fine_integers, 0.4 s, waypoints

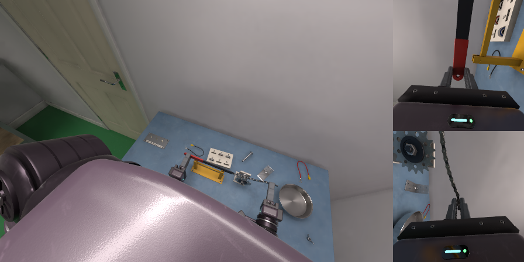R 389 -143 191, 99 14 -1, -2 23 97, 8. L 338 221 144, 99 14 -1, -1 1 -100, 27. Base. Camera 112 37 794, 48 29 -83, 52 -85 0
38884,-14320,19056,9617,14048,11350,775,33828,22070,14412,-12770,11172,-10930,2740,0,0,0

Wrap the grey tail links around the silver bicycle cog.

38804,-14320,18880,9537,14012,11330,21,33863,22067,14267,-12755,11011,-10945,0,-2,16,3
